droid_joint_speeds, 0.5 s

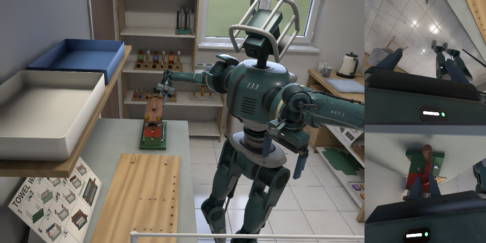R joints 132 131 -117 60 -67 99 48, 152 -635 112, 56 54 -62, -82 46 -34, 20. L joints 19 104 5 121 115 -103 33, 298 388 370, 0 0 -100, 0 -100 0, 110. Torso joints 486. Base. Camera 952 855 887, -48 -74 -47, -85 52 4

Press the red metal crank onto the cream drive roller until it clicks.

[0.03, -0.01, -0.03, -0.05, 0.01, 0.01, -0.03, 1.00, -0.01, 0.00, 0.01, 0.00, 0.00, 0.00, 0.00, 0.00, 0.000, 0.000, 0.000, 0.000]
